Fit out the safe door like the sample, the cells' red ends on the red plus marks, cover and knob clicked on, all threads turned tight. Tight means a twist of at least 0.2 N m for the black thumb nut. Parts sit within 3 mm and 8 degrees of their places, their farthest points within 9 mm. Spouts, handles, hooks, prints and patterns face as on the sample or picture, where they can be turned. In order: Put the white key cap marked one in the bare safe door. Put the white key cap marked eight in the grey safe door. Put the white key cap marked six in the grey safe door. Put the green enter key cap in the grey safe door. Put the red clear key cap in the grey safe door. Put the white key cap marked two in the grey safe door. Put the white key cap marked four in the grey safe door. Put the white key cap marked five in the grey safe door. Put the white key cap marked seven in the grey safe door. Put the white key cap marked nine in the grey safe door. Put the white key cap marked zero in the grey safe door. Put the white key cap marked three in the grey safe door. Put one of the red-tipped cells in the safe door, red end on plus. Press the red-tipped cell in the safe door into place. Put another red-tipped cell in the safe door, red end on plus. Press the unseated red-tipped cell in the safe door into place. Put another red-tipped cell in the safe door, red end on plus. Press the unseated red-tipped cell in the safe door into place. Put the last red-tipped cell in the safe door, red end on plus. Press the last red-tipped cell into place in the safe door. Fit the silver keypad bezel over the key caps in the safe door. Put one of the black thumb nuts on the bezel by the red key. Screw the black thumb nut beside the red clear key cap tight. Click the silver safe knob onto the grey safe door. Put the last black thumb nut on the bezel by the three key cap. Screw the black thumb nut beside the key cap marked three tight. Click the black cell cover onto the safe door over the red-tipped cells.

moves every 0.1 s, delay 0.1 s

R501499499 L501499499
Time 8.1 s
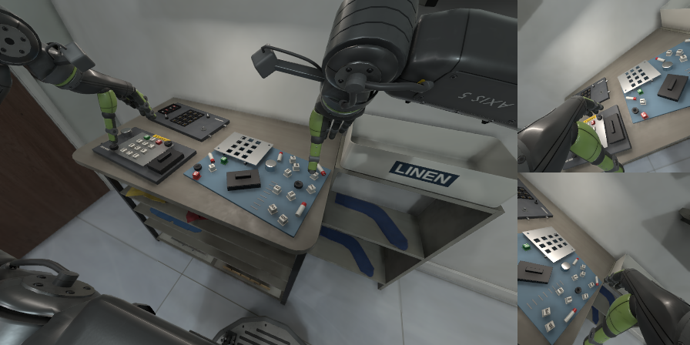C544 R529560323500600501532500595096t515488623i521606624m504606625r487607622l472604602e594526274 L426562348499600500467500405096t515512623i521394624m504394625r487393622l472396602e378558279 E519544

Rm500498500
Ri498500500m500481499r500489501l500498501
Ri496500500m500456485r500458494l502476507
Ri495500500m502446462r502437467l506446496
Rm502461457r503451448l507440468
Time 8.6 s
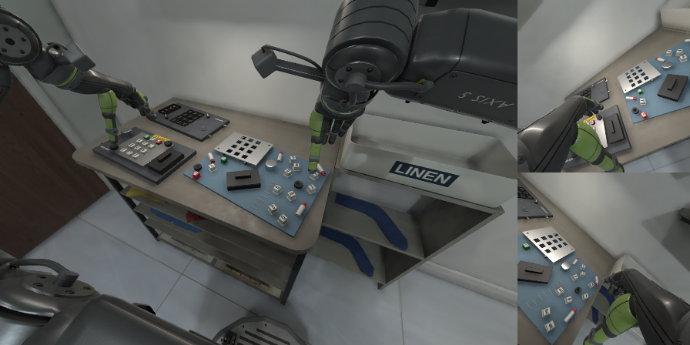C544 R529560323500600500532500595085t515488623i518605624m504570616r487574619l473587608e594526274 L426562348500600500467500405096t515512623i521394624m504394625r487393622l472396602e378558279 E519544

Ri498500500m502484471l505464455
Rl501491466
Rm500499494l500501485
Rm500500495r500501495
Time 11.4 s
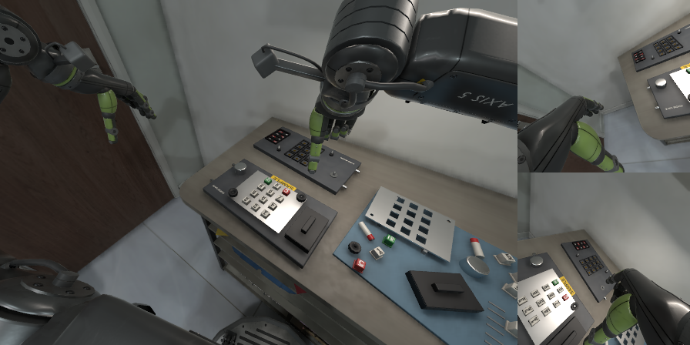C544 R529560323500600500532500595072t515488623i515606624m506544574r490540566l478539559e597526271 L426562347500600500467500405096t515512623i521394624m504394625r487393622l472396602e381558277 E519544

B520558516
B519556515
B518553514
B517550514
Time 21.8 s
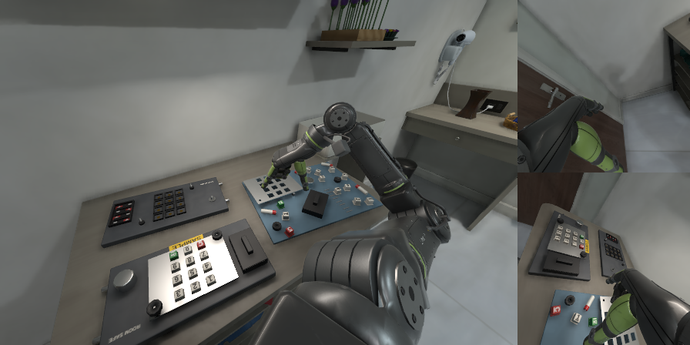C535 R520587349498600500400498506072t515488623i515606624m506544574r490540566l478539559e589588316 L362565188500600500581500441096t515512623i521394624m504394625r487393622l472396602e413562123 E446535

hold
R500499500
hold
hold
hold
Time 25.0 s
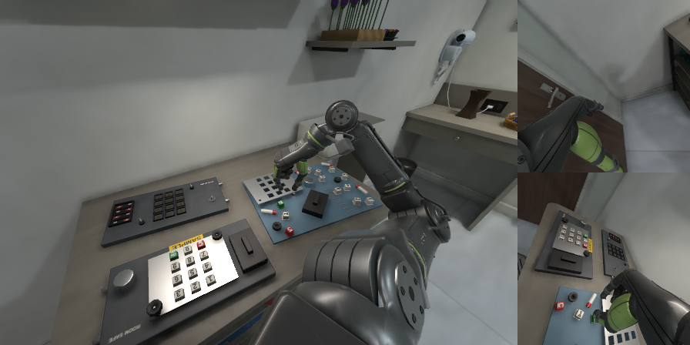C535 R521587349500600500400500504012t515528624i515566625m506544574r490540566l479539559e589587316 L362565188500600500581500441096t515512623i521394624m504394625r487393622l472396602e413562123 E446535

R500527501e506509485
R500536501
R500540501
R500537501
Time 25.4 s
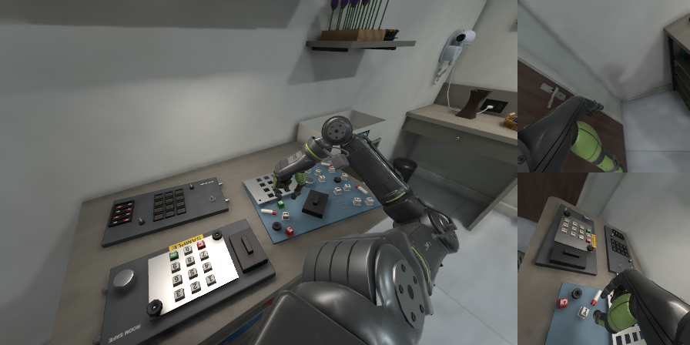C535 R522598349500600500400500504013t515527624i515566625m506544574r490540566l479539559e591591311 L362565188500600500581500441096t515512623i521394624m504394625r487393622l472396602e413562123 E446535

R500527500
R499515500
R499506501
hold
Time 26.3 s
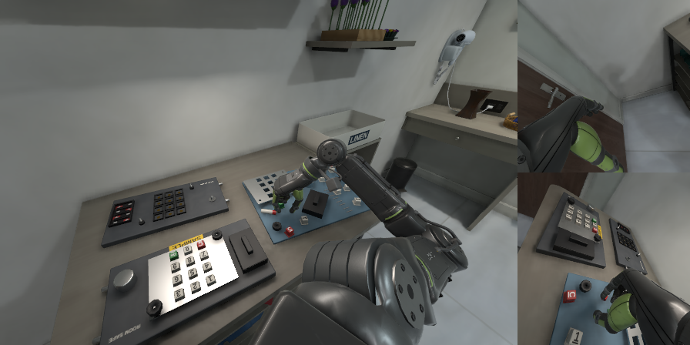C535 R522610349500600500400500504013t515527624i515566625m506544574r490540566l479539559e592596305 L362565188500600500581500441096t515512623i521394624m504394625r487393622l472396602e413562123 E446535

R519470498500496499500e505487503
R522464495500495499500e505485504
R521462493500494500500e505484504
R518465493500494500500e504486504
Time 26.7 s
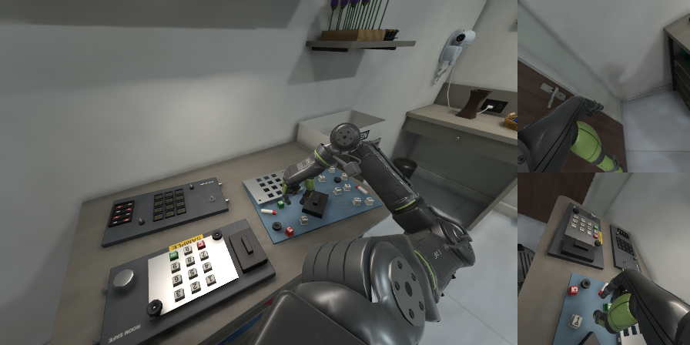C535 R529599348500600500400500499013t515527624i515566625m506544574r490540566l479539559e594591306 L362565188500600500581500441096t515512623i521394624m504394625r487393622l472396602e413562123 E446535

R513474493500494500500e502489504
R507486496e501493503
R502495499
R500499501
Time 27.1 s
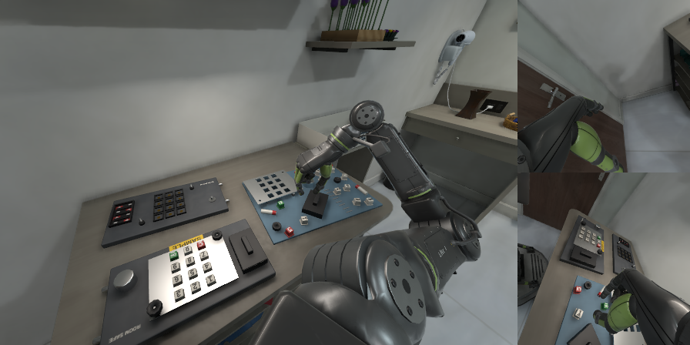C535 R536588345500600500400500492013t515527624i515566625m506544574r490540566l479539559e595587307 L362566188500600500581500441096t515512623i521394624m504394625r487393622l472396602e413563123 E446535

hold
hold
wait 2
R499500501498500500500
R499501501495500499500
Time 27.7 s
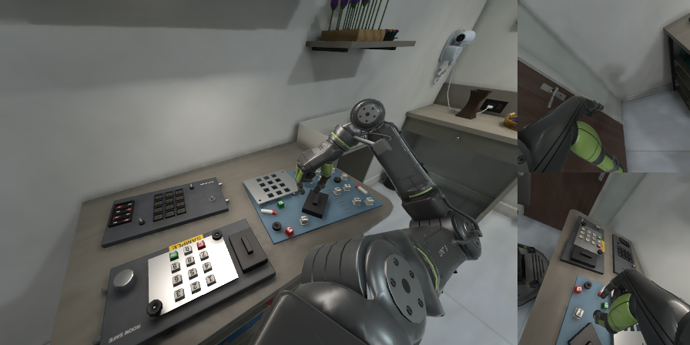C535 R536587345500600500400500492013t515527624i515566625m506544574r490540566l479539559e595586307 L362565188500600500581500441096t515512623i521394624m504394625r487393622l472396602e413562123 E446535

R499508502492500499500
R499517503490500499500
R500529503490500499500
R500537503491501499500
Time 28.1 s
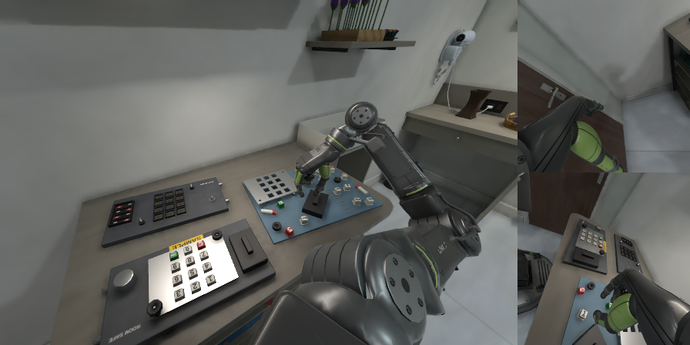C535 R536591345501599489400500492013t515527624i515566625m506544574r490540566l479539559e595585308 L362565188500600500581500441096t515512623i521394624m504394625r487393622l472396602e413562123 E446535

R500539502494501500500e503506489
R499535501497500500500
R499524500
R499512500
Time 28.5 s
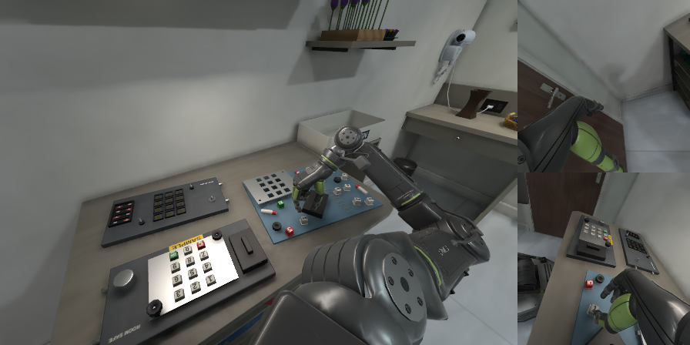C535 R536607346501598479400500492013t515527624i515566625m506544574r490540566l479539559e596588304 L362565188500600500581500441096t515512623i521394624m504394625r487393622l472396602e413562123 E446535

R499504500500500500500
hold
hold
R500503501
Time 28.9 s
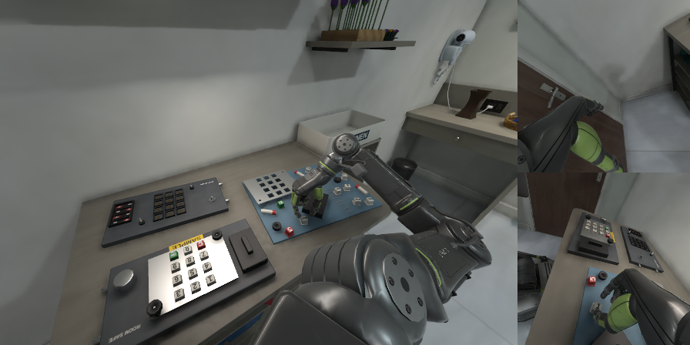C535 R536610345501598479400500492013t515527624i515566625m506544574r490540566l479539559e596589303 L362565188500600500581500441096t515512623i521394624m504394625r487393622l472396602e413562123 E446535

R500508501500499500500
R500510501
R499510500e498507498
R499506500e498507498
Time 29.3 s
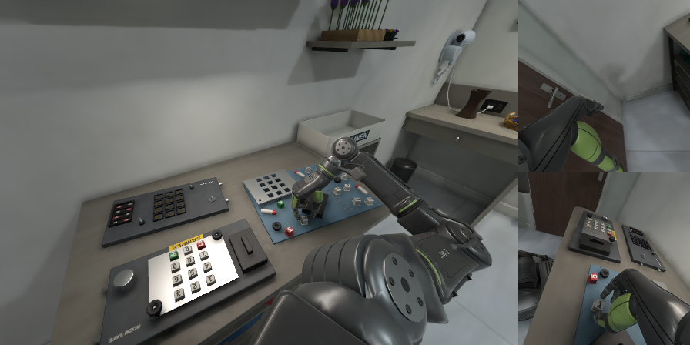C535 R536614346502598479400500491013t515527624i515566625m506544574r490540566l479539559e596590302 L362565188500600500581500441096t515512623i521394624m504394625r487393622l472396602e413562123 E446535

hold
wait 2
Rt500505500i500495500
hold
Ri500494500
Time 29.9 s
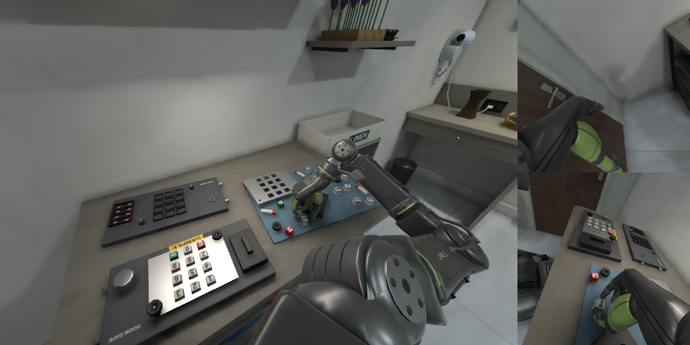C535 R536615345501598479400500491011t515528624i515565626m506544574r490540566l479539559e596592302 L362565188500600500581500441096t515512623i521394624m504394625r487393622l472396602e413562123 E446535

Rt500504500i501494500
Rt500502499i500497499
Rt501506498i501493497m500500498r500500498l500500499
Rt501511497i502490496m500500497r500500497l500500497
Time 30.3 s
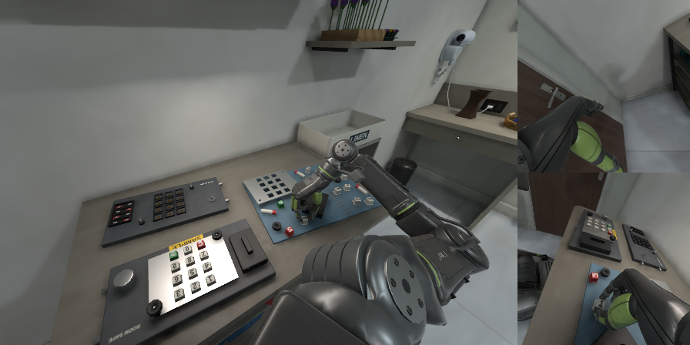C535 R536614345501598479400500491006t515531625i515561626m506544574r490540566l479539559e596591302 L362565188500600500581500441096t515512623i521394624m504394625r487393622l472396602e413562123 E446535

Rm500500497r500500497l501500497
R499498501t501512497i501490497m500500497r500500497
R499495501t501511497i501490497m500500497r500500497l501501498
R498488501m500500497r500500497l500500498
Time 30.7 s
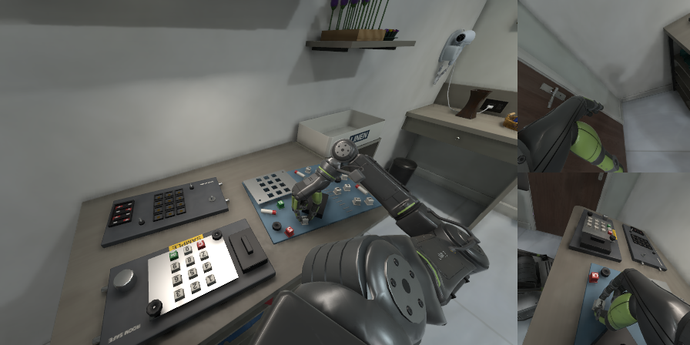C535 R536614345502598479400500491005t515532624i516560625m506544571r490540562l479539556e596591302 L362565188500600500581500441096t515512623i521394624m504394625r487393622l472396602e413562123 E446535

R495480501500501500500m500500497r500500497l500500498
R486475503500504500500m500500497r500500497l500500498
R474474506500507500500
R459479509500511500500m500500497r500501498l500501498e489494524
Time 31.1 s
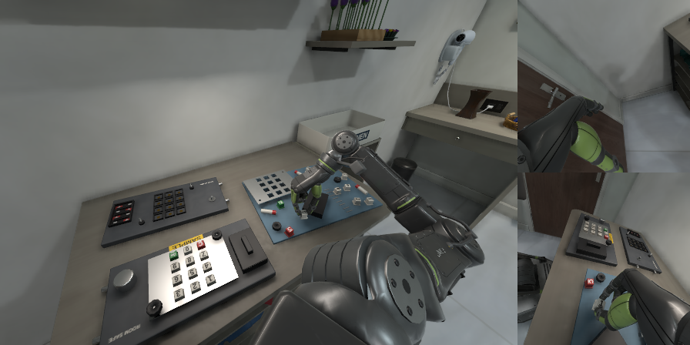C535 R534607346501598479400500494005t515532624i516560625m506544567r491540559l479540554e595590305 L362565188500600500581500441096t515512623i521394624m504394625r487393622l472396602e413562123 E446535

R445487512500516500500e485494528
R436494514500520500500
R431498515500521500500m500501498r499501499l500501499
R429500515500521500500
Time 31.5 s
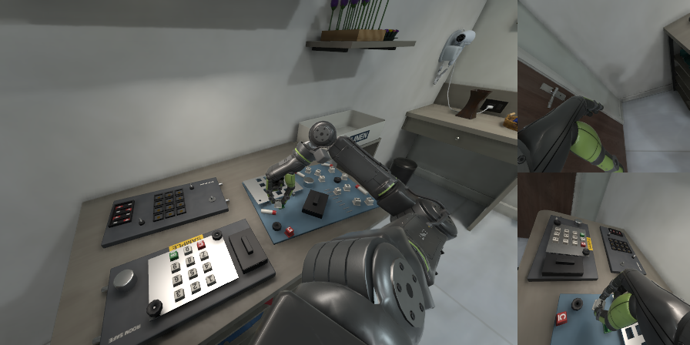C535 R512601351497598479401500515005t515532624i516560625m506544564r491541557l479541552e589586317 L362566188500600500581500441096t515512623i521394624m504394625r487393622l472396602e413562123 E446535

R428501516501522500500
R428501515501522501500r500502499
R427501515501522501500
R428501515501522501500
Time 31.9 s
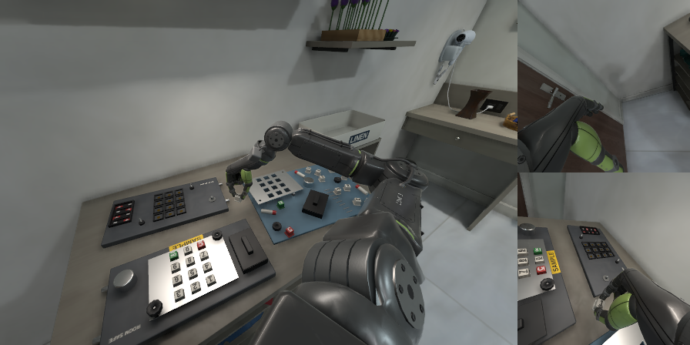C535 R482601357491598481411501545006t515532624i516560625m506545563r490542556l478541551e578569334 L362565188500600499581500441096t515512623i521394624m504394625r487393622l472396602e413562123 E446535

R429501516501522501500
R429500516501522501500e426450521
R430500514501521501500e419455511
R431501514500521501500e415460501
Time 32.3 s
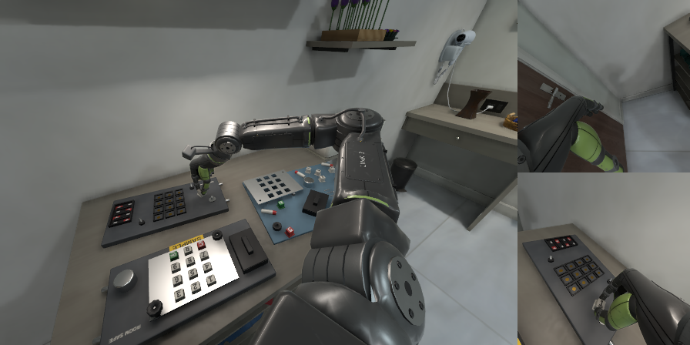C535 R451601364486598484429501571006t515532624i516560625m506545563r490543556l478541551e551544347 L362566188500600499581500441096t515512623i521394624m504394625r487393622l472396602e414562123 E446535

R434500515501521501500e415468492
R440502513501519501500
R452507510501515500500e440503491
R467513508501510500500
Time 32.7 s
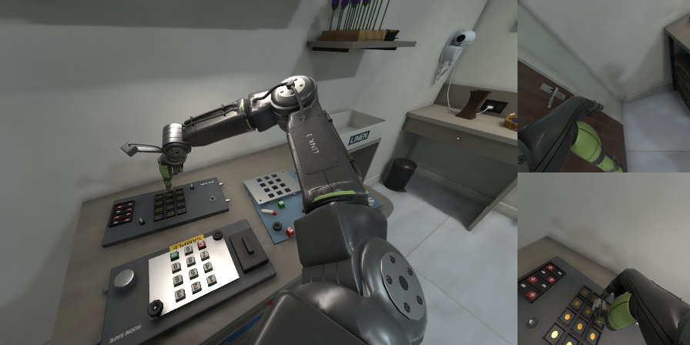C535 R423601370481598489452501588006t515532624i516560625m506545563r490543556l478541551e517531345 L362566188500600499581500441096t515512623i521394624m504394625r487393622l472396602e414563123 E446535

R483518506501506501500
R494517503501503501500
R500512501
R501506500
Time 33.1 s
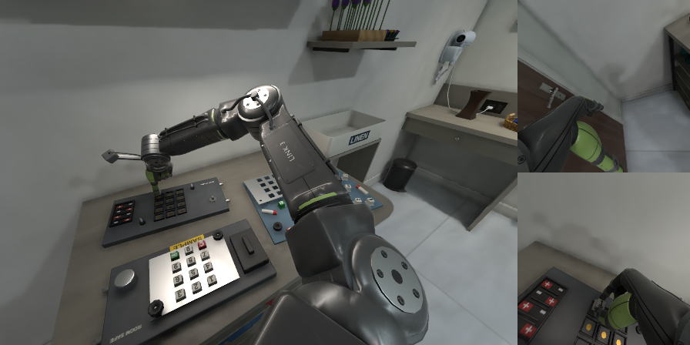C535 R413608372480598491462500592006t515532624i516560625m506545563r490543556l478541551e504535343 L362566188500600499581500441096t515512623i521394624m504394625r487393622l472396602e414563123 E446535

hold
hold
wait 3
R502498500
R503498500
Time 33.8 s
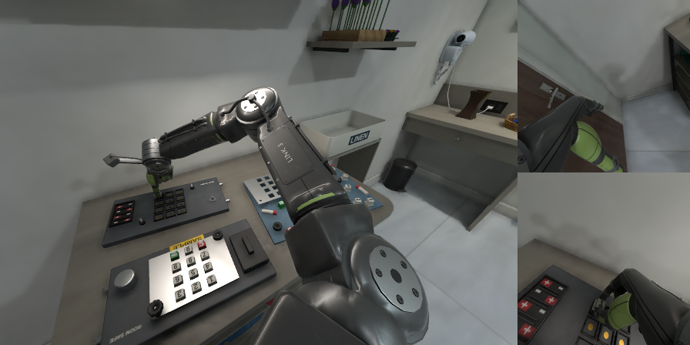C535 R413610372480598492462500592006t515532624i516560625m506545563r490543556l478541551e504536343 L362566188500600500581500441096t515512623i521394624m504394625r487393622l472396602e414563123 E446535

hold
hold
hold
R501500500
R501501499
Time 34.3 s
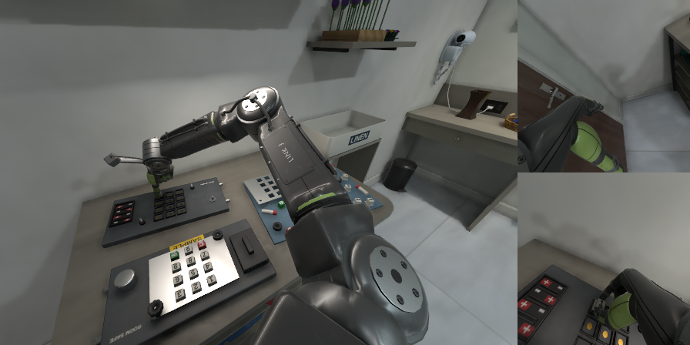C535 R414610372480598492462500592006t515532624i516560625m506545563r490543556l478541551e504536343 L362566188500600500581500441096t515512623i521394624m504394625r487393622l472396602e414563123 E446535

R501503499
R502505500
hold
R502501500
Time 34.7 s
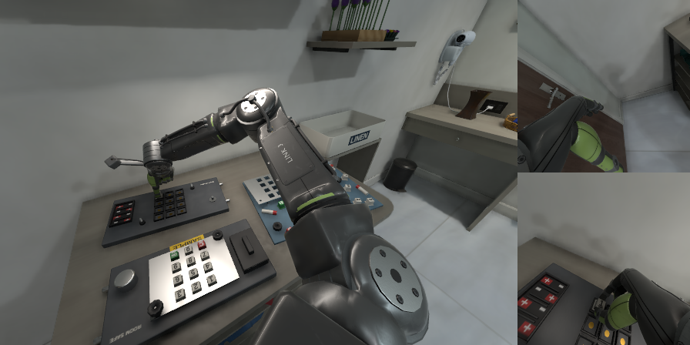C535 R414612372480598492462500592006t515532624i516560625m506545563r490543556l478541551e504536344 L362566188500600500581500441096t515512623i521394624m504394625r487393622l472396602e414563123 E446535

R501499500
hold
Rt501508498i501493498
Rt500503499i500497499
Rt500499500i500501500
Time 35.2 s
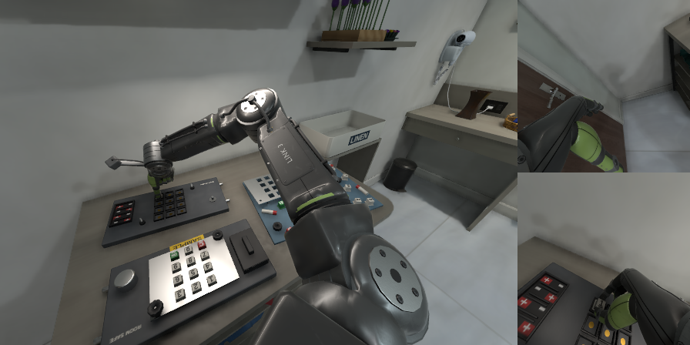C535 R414612372480598492462500592006t515532624i516560625m506545563r490543556l478541551e504537343 L362566188500600500581500441096t515512623i521394624m504394625r487393622l472396602e414563123 E446535

Rt500497500i500503500
Rt500497500i500503500
hold
Rt500499500i500502500m500500502r500499502l500499502
R501496500m500499507r500498506l501498505
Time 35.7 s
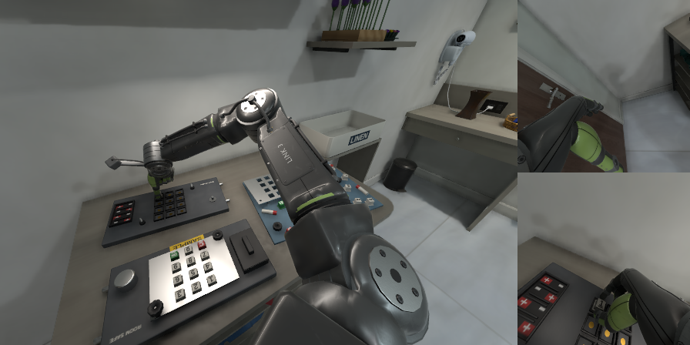C535 R414612372480598492462500592011t515528624i515564625m506545563r490543556l478541551e504537343 L362566188500600500581500441096t515512623i521394624m504394625r487393622l472396602e414563123 E446535

R501491500m500499505r500499504l500499504
R501484500m500498505r500497504
R503477500m500499504r500499505l500500502
R508475500500502500500m500499504
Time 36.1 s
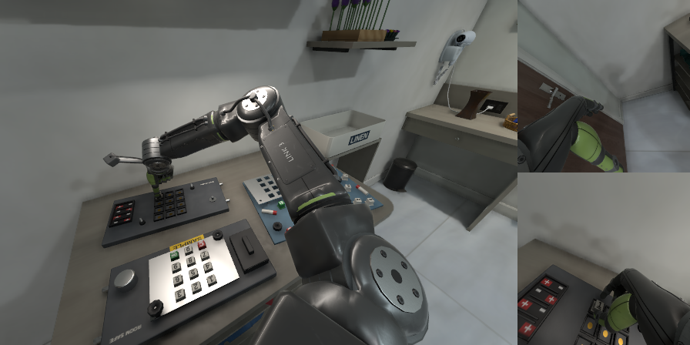C535 R414608372480598492462500593011t515528624i516565625m507543569r490541561l478540555e504535343 L362566188500600500581500441096t515512623i521394624m504394625r487393622l472396602e414563123 E446535

R513477501500504500500r500501503
R522485502500506499500m500500502l500500502
R529493502500508499500m500501502r500500501
R529497502500508499500
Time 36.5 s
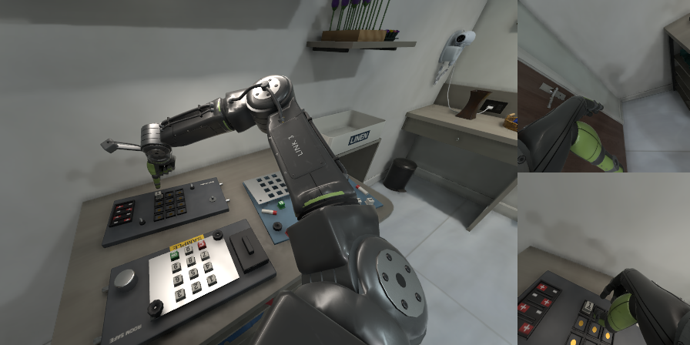C535 R419600372480598493467500594011t515528624i516565625m507542573r490540565l478540557e510530343 L362566188500600500581500441096t515512623i521394624m504394625r487393622l472396602e414563123 E446535

R525498501500507499500l501500501
R517499501500505499500
R510500500500503499500
Rl500499501
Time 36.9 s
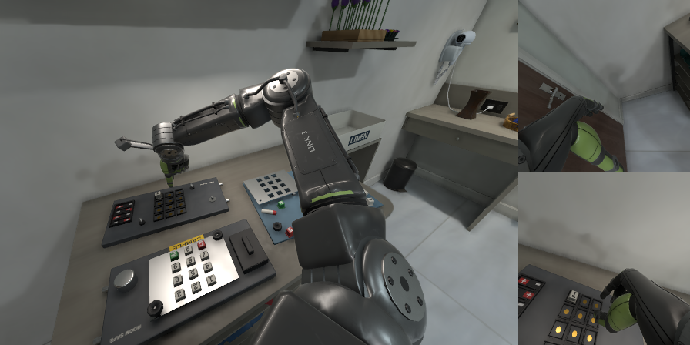C535 R429599373481598495477500597011t515528624i516565625m507543574r490540566l479540559e517528344 L362566188500600500581500441096t515512623i521394624m504394625r487393622l472396602e414563123 E446535

hold
hold
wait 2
R502498502
R505496504501501500500
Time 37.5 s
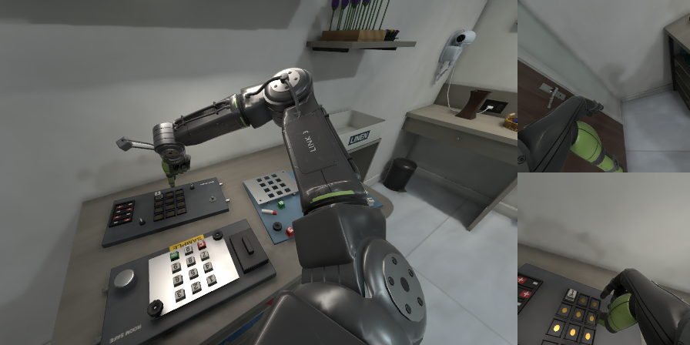C535 R430599373481598495478500598011t515528624i516565625m507543574r490540566l479539560e517528344 L362566188500600500581500441096t515512623i521394624m504394625r487393622l472396602e414563123 E446535

R510493508502503499500
R515491513503505499500
R520488517504506498500e510490496
R526484520505507498500e512486494
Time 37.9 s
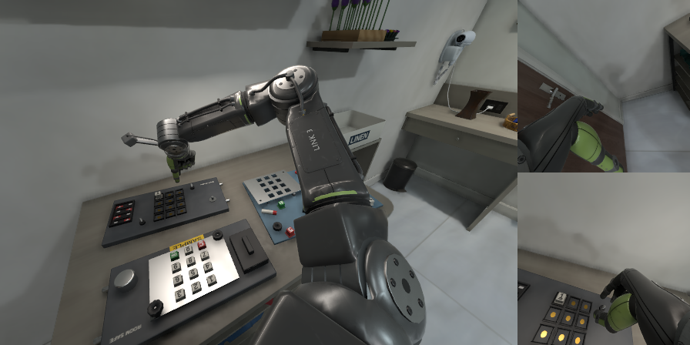C535 R434596377483598500483497599011t515528624i516565625m507543574r490540566l479539560e519527343 L362566188500600500581500441096t515512623i521394624m504394625r487393622l472396602e414563123 E446535

R531481523506509498500e515485493
R537479526506511497500e517485493
R543477528507512497500e519484492
R548474528507514497500e523484490
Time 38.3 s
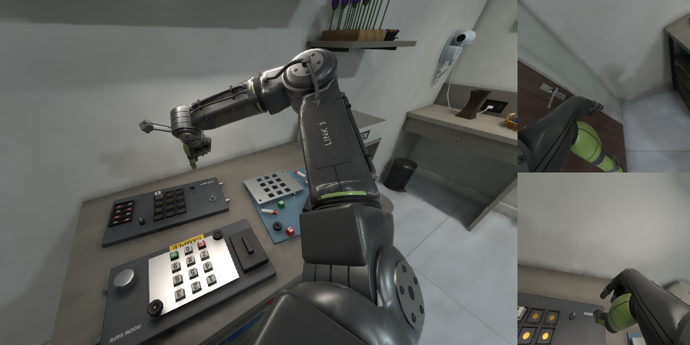C535 R448588388487599510497489599011t515528624i516565625m507543574r490540566l479539560e526521341 L362566188500600500581500441096t515512623i521394624m504394625r487393622l472396602e414562122 E446535

R554474527507515497500e525484489
R560473526506517498500e528485488
R565474524506518499500e530486486
R570476521505519499500e531488485
